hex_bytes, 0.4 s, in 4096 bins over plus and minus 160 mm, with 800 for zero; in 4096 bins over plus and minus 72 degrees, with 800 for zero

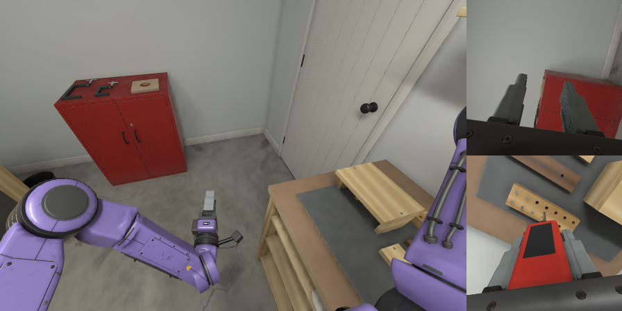R 695 398 239, 0 100 0, -82 0 58, 46. L -74 527 352, 0 -2 100, 0 100 2, 44. Base. Head -15 43. Camera 655, 0 68 73, 100 0 0

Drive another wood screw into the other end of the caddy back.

7E76C099D7FD8035749CD800800800800800800876800800800800800
